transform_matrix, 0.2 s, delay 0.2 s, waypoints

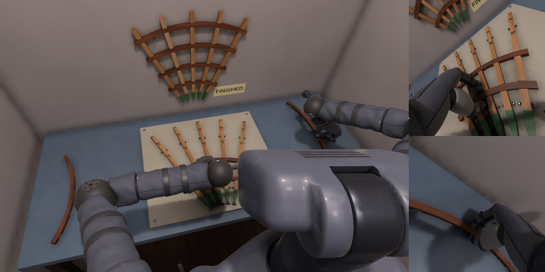R 444 -555 4, 0 0 -100, -27 -96 0, 10, tips 15 34 124, 24 59 125, 6 58 125, -10 40 61, -21 40 55. L 435 -54 23, 0 0 -100, -100 8 0, 24, tips 15 -27 125, 24 -65 125, 7 -67 126, -10 -41 62, -22 -40 55. Base. Camera 15 158 796, 59 -27 -76, -39 -92 2
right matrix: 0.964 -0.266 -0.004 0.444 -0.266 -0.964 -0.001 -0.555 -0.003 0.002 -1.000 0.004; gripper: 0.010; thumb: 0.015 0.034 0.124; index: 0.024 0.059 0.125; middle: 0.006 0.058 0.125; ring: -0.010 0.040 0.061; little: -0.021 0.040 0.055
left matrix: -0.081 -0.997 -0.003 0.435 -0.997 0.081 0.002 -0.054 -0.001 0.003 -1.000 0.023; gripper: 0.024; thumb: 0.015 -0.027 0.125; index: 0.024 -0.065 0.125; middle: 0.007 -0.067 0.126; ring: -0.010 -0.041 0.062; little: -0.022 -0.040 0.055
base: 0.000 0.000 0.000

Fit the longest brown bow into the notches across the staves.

right matrix: 0.964 -0.266 -0.003 0.444 -0.266 -0.964 -0.001 -0.555 -0.003 0.002 -1.000 0.004; gripper: 0.000; thumb: 0.016 0.045 0.121; index: 0.023 0.055 0.124; middle: 0.006 0.053 0.123; ring: -0.010 0.041 0.058; little: -0.021 0.040 0.053
left matrix: -0.075 -0.997 -0.002 0.433 -0.997 0.075 0.007 -0.053 -0.007 0.002 -1.000 0.029; gripper: 0.025; thumb: 0.015 -0.028 0.125; index: 0.024 -0.066 0.126; middle: 0.007 -0.066 0.126; ring: -0.010 -0.041 0.065; little: -0.022 -0.040 0.057
base: 0.000 0.000 -0.001
